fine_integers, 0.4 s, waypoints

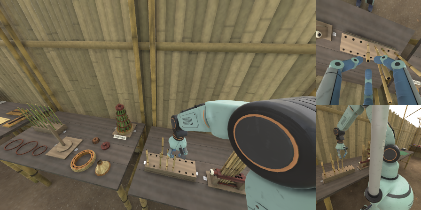R 429 191 270, 0 0 -100, 21 98 0, 32, tips 0 -24 146, 21 12 147, -20 12 146. Base. Head 11 34. Camera 58 227 854, 82 16 -56, 19 -98 0
42857,19123,27028,-3334,-31219,-17,3151,0,-2357,14618,2097,1183,14662,-2040,1192,14627,0,0,0,1900,5903

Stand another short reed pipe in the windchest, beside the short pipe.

42881,19092,26656,-3322,-31230,-64,3167,0,-2342,14614,2066,1247,14655,-2025,1193,14631,2,0,0,1900,5903
